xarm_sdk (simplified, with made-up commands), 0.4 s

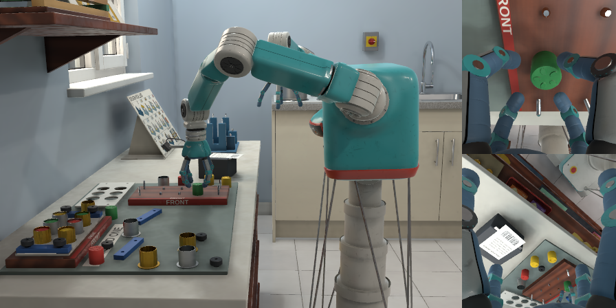R 281 -265 257, 0 0 -100, 0 100 0, 126, tips 0 -73 123, 72 0 123, 0 72 123, -72 0 123. L 494 130 70, 0 0 -100, 79 -62 0, 50, tips 0 31 123, 32 0 123, 0 -32 123, -32 0 123. Base. Camera 142 1600 457, 16 -97 -20, -99 -16 -2
right.set_servo_cartesian([281.1, -264.9, 257.4, 180.0, -0.1, -180.0])
right.set_gripper_position(850)
right.move_thumb(0.0, -72.5, 123.2)
right.move_index(72.4, 0.0, 123.3)
right.move_middle(0.0, 72.4, 123.3)
right.move_ring(-72.4, 0.0, 123.3)
left.set_servo_cartesian([493.8, 130.4, 70.1, 179.8, 0.1, 52.0])
left.set_gripper_position(335)
left.move_thumb(0.0, 31.4, 122.6)
left.move_index(32.0, 0.0, 123.1)
left.move_middle(0.0, -31.8, 122.9)
left.move_ring(-31.8, 0.0, 123.0)
base.move(0.0, 0.0, 0.0)

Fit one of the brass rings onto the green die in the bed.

right.set_servo_cartesian([280.9, -264.9, 257.7, 180.0, 0.0, -180.0])
left.set_servo_cartesian([476.2, 232.8, 92.4, 179.9, 0.2, 52.0])
left.set_gripper_position(334)
left.move_thumb(0.0, 31.0, 122.6)
left.move_index(31.4, 0.0, 123.1)
left.move_middle(0.0, -31.2, 122.9)
left.move_ring(-31.5, 0.0, 123.0)
